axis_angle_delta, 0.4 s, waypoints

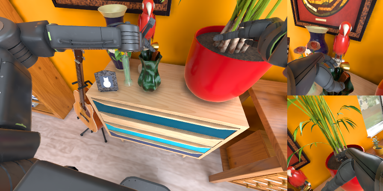R 485 -119 1250, 66 65 -38, 71 -70 6, 81, tips 13 -10 103, 18 89 104, 3 90 105, -11 90 102, -24 88 86. L 630 117 1108, 54 -53 -65, -71 -71 -1, 46, tips 12 -10 105, 20 -69 106, 5 -69 105, -9 -34 55, -18 -33 50. Camera 129 18 1372, 63 16 -76, 24 -97 0

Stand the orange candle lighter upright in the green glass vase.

right position: 0.0 0.0 0.0; rotation: -0.25 -0.74 -0.62 0.1
left position: -8.3 4.2 2.8; gripper: 4.6; thumb: 0.0 0.0 0.0; index: 0.0 0.1 -0.1; middle: -0.1 0.0 0.0; ring: 0.0 0.1 0.1; little: 0.0 0.0 0.0
